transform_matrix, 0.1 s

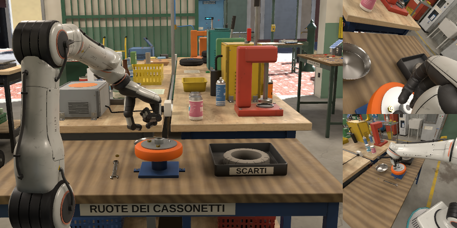R 621 158 151, 3 -3 -100, 91 -41 4, 4, tips 24 48 155, 25 86 157, 9 62 105, -14 57 94, -30 56 84. Base. Camera -448 -709 523, 80 56 -22, 57 -82 -2
matrix: 0.407 0.913 0.032 0.621 0.914 -0.406 -0.028 0.158 -0.012 0.040 -0.999 0.151; gripper: 0.004; thumb: 0.024 0.048 0.155; index: 0.025 0.086 0.157; middle: 0.009 0.062 0.105; ring: -0.014 0.057 0.094; little: -0.030 0.056 0.084
base: 0.000 0.000 0.000

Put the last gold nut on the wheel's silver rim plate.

matrix: 0.142 0.989 0.041 0.638 0.990 -0.142 0.000 0.206 0.006 0.041 -0.999 0.151; index: 0.025 0.085 0.157; ring: -0.014 0.057 0.093
